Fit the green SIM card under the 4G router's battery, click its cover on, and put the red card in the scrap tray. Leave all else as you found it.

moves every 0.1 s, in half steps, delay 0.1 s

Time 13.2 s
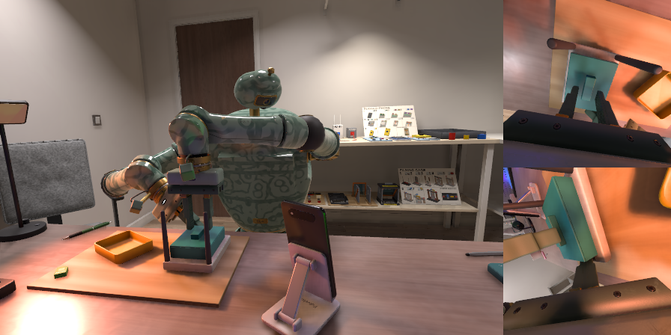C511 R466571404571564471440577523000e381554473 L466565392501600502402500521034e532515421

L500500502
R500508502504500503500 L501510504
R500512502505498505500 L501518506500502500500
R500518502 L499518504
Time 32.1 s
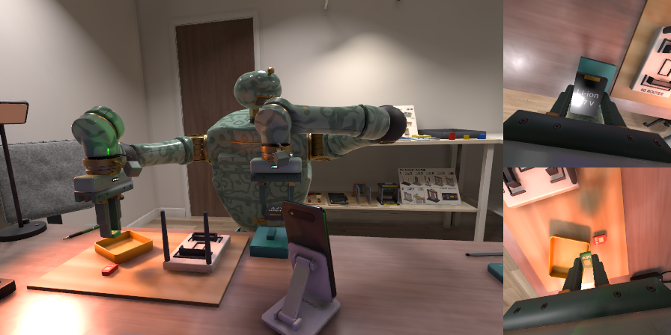C511 R424561384498600498487498401019e399530450 L510562401500600502402500521049e580511418

R584498519502410498500e522496487
R585498513500410498500e530498484
R588498508500410498500e539500479
R590500504500410500500e550504474
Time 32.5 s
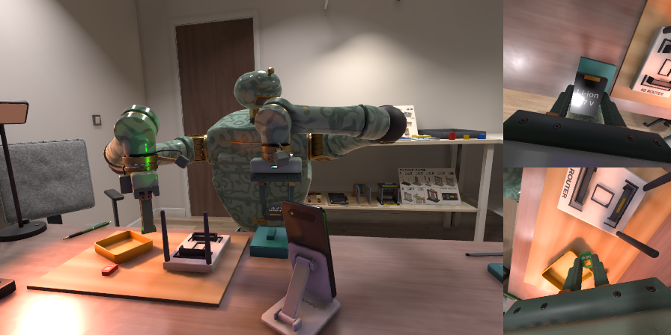C511 R442561388499600499553499415019e404530447 L510562401501600502402500521049e580511418

R595506499500414500500e560506474
R591512498498422498500e564516476
R567522499498442498500e546530486
R538532499498464500500
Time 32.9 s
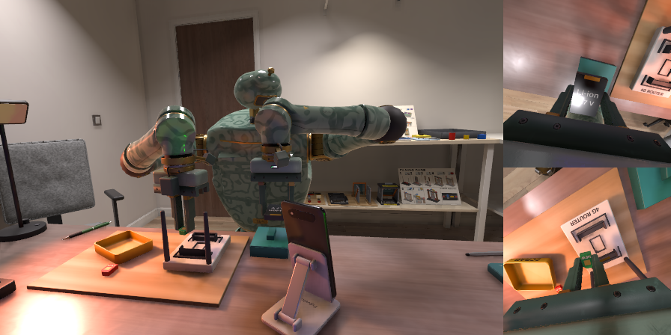C511 R462563388500600499593499464019e417532441 L510562401500600502402500521049e580511418

R516522500500482500500
hold
hold
hold
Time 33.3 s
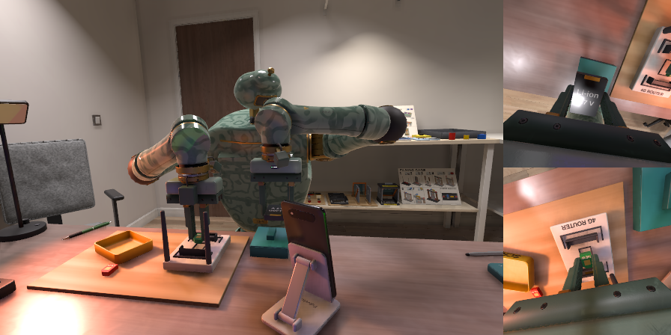C511 R467567388501600499598499481019e421536440 L510562401500600502402500521049e580511418

hold
hold
R500508500
R500518498500498500500
R500520500
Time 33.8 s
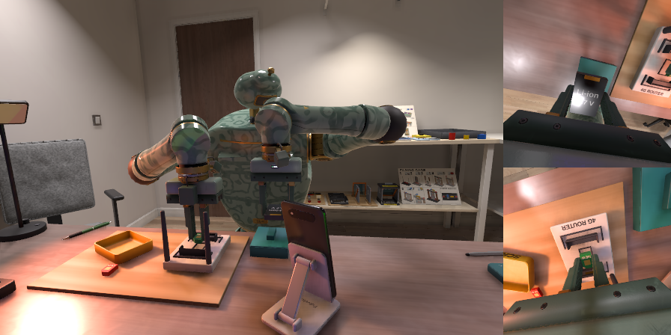C511 R467568388501600499598499481019e421537440 L510562401500600502402500521049e580511418

R500514502
R500506502498500500500
R500506502
hold
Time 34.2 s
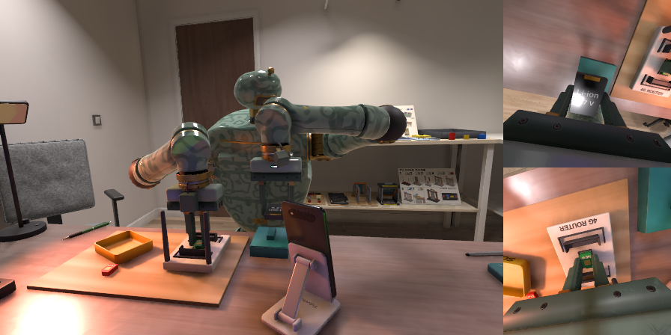C511 R467571388501600499598499482019e421540440 L510562401500600502402500521049e580511418

hold
hold
R500498500
hold
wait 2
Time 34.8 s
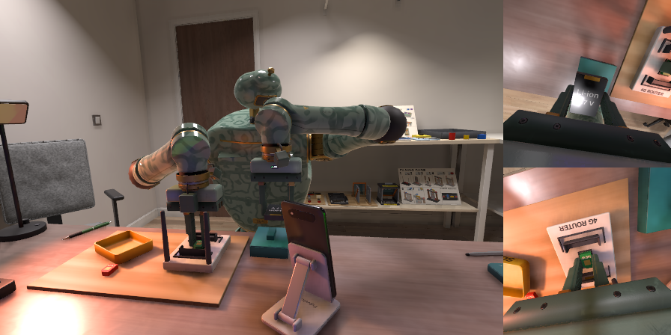C511 R467571388501600499598499482019e420540440 L510562401500600502402500521049e580511418

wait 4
R500498502500500500514
hold
hold
hold
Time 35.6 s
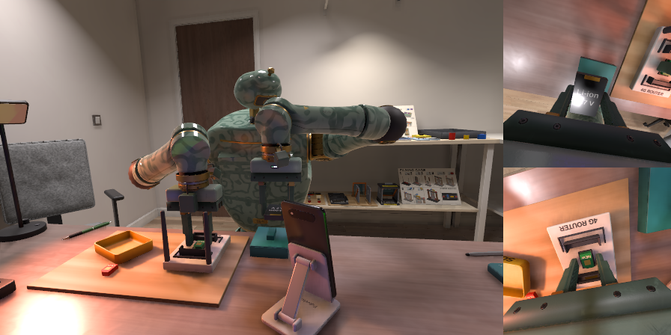C511 R467571388501600499598499482033e420540440 L510562401500600502402500521049e580511418

R500494500 L494498499
R498476502 L473502494
R486460502 L447506489
R447466505500498500500e458466511 L422508482
R413482503e437480522 L406510477
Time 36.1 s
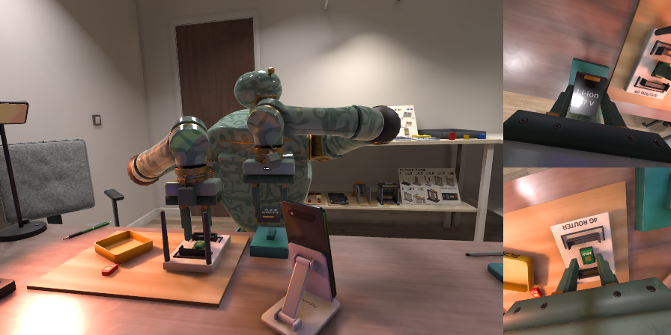C511 R466567388501600499598499482033e419536440 L504563399501600503402500521049e574511417

R398492492500498500500 L396512476
R398496480500498500500 L396510476
R402498465500498502500 L402510477
R408502451500496502500e498494502 L408510478
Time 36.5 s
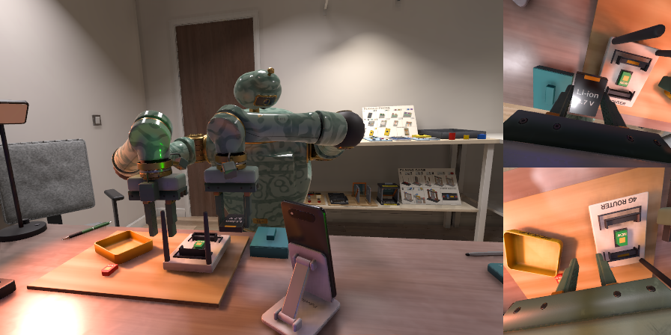C511 R445564386501600499599499483033e408534445 L483566394501600503402500521049e551514416

R414506446e513494496 L428508482
R426512450498498502500e523500491 L451504489
R450526467 L474500495
R474532482
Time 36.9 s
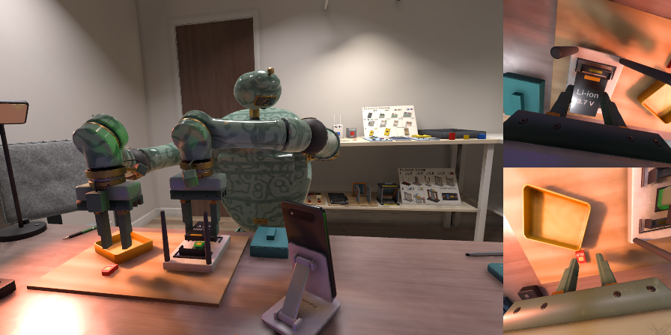C511 R426566375501600499599499485033e410533444 L467568391501600503402500521049e532517421

R491520493
hold
hold
hold
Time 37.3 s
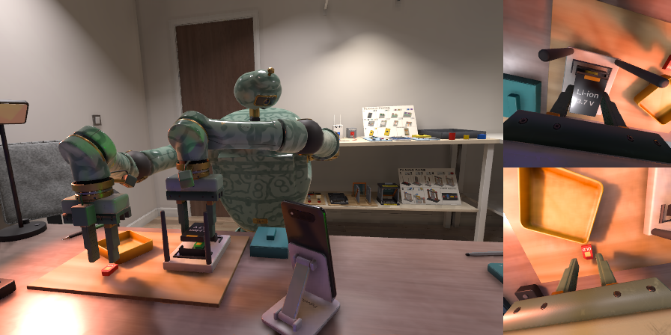C511 R423571373500600499599500486033e411535443 L466568390500600502402500521049e531517421

L500500502
L500506502
L500514502500498500500
L502516502
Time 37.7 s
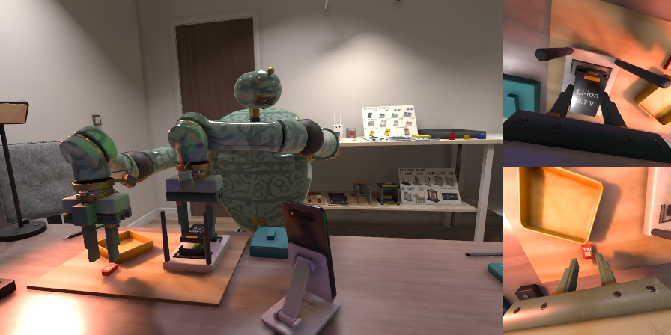C511 R423571373500600498599500486033e411535443 L465569390500600502402500521049e531517421

L502512502
L502508500
L500508500
L500510502
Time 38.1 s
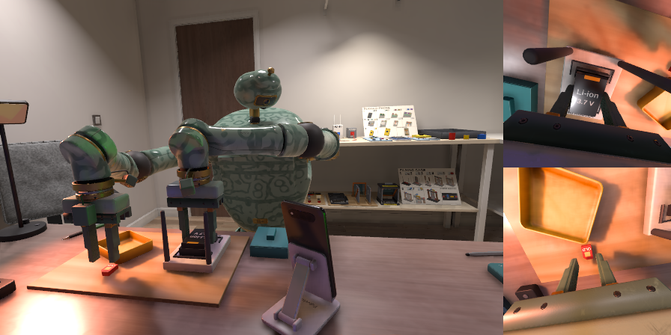C511 R423571373500600498599500486033e411535443 L466572390500600502402500520049e532519421

L500512502
L502514502
L502516502
hold
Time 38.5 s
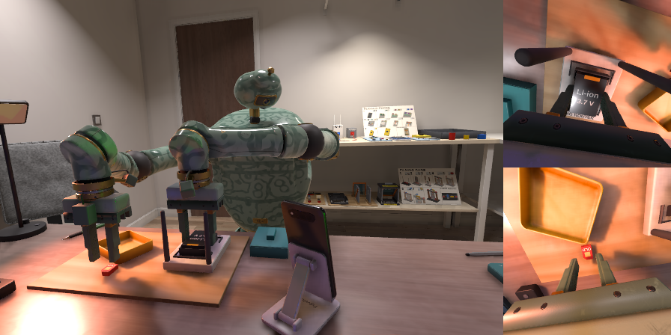C511 R423570373500600498599500486033e411535443 L465573390500600502402500520049e532520420

hold
L500508502
L502502502
L502498502
L502494502
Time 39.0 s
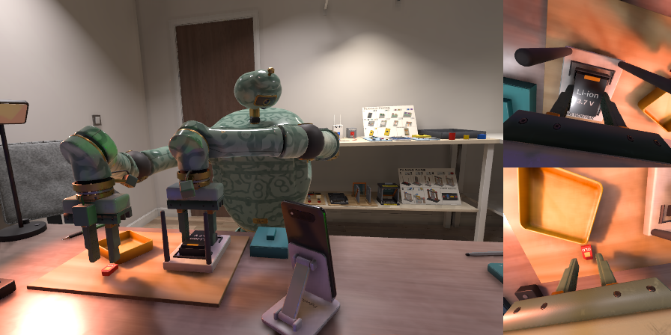C511 R423571373500600498599500486033e411535443 L466573390500600502402500520049e532520420

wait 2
L500494502
hold
L500496502500500500510
L500500502500500500507
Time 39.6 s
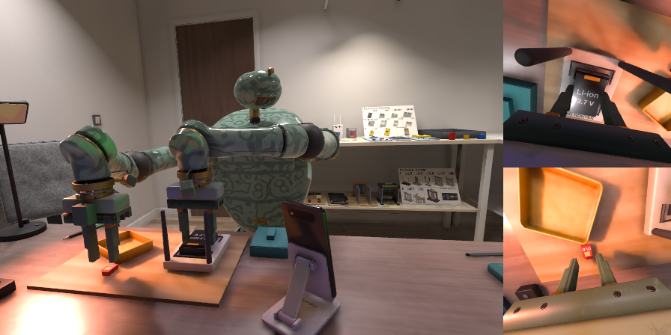C511 R423570373500600498599500486033e411535443 L466573391500600502402500520049e532520420

L500504502500500500503
hold
hold
hold
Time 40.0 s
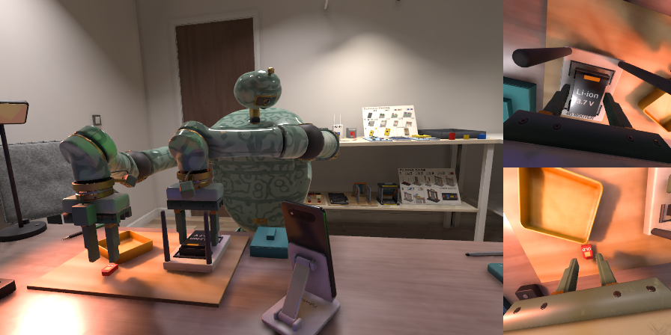C511 R423571373500600498599500486033e411535443 L465573391500600502402500520062e531520420

L502496502
L508478503
L521460507
L552464517
L585482529500502500474
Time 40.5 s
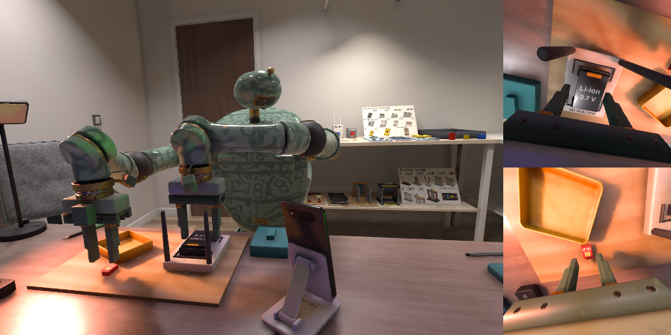C511 R423571373500600498599500486033e411535443 L468569391500600502402500520062e534517420

L602494534
L604498534
L602500534
L596504533
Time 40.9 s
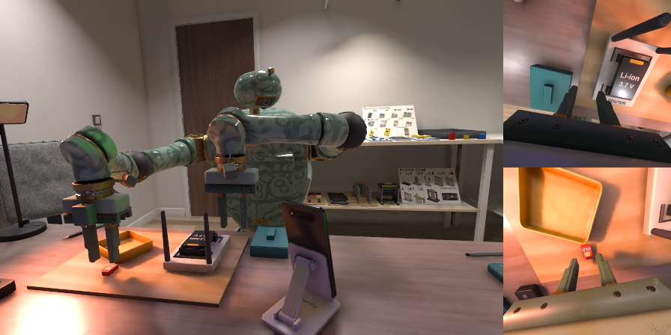C511 R423571373500600498599500486033e411535443 L488567397500600502402500521036e559514415

L577510526
L552512517
L525510509500502498500
hold
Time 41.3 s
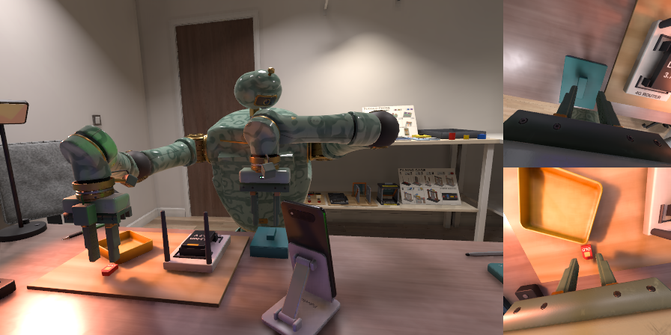C511 R423570373500600498599500486033e411535443 L504568402500600502402499521036e576514417

hold
hold
R504502503500510500500 L506502499
R505506505500520500500 L510508497500500498500
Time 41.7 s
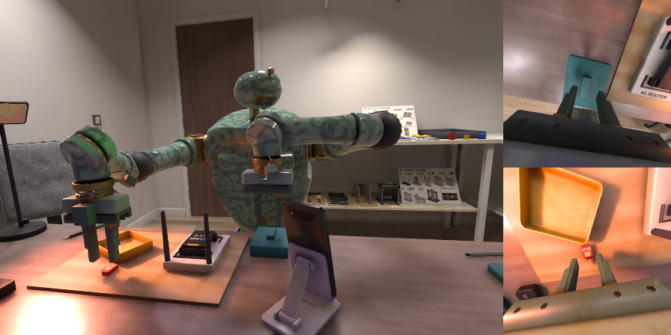C511 R423571373500600498599500486033e411535443 L505569403501600502402500522036e577514417

R505518505500516500500 L506522499501500496500
R501528504 L502530500
R500524502 L500524500
R500512500 L500512500
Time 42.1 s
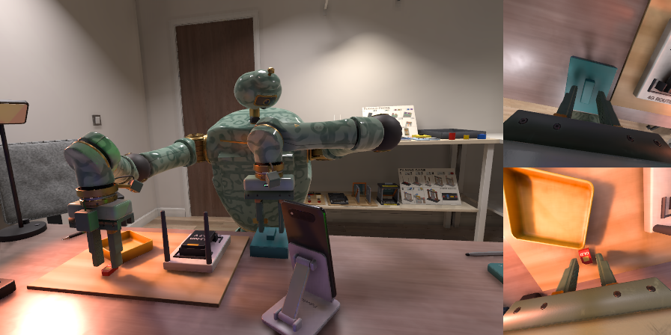C511 R424575373500600498597500476033e410538444 L507573402502600502402502522036e577517416

L500502502
hold
R500498502
R500498502500500500475 L500498502500500500470
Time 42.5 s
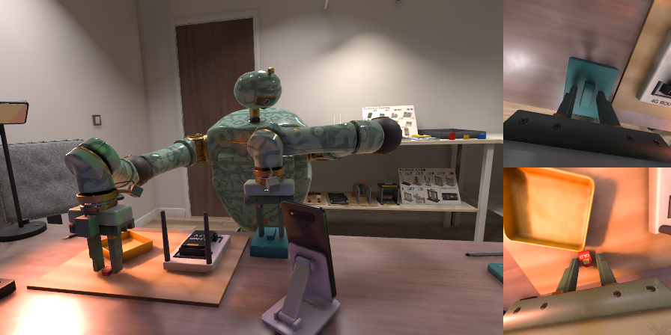C511 R424576373500600498597500476033e410539444 L507575402502600502402502522036e577518416

hold
hold
hold
R502494502 L500496500
R500476502 L500476502
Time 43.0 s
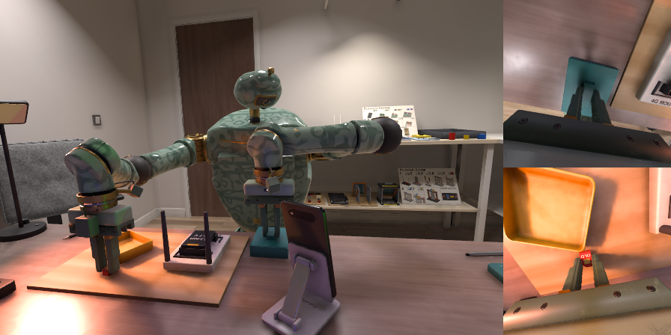C511 R424576373500600499597500476019e410539444 L506575402502600502402502522017e577518416

R500454502 L494454501
R499434506 L472440496500500502500
R500426514 L449440489e450470499
R496446544 L427452484e424480496
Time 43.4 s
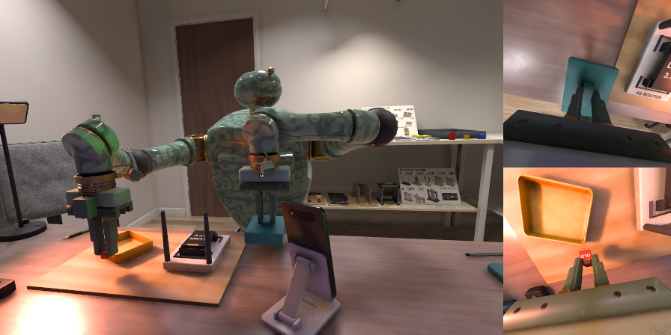C511 R424565374500600498597500476019e410534443 L502565401502600502402501522017e574513417

R492474578 L414466480500498502500
R490494591 L408480478
R492500588 L408488478
R497504568e446488545 L412494478
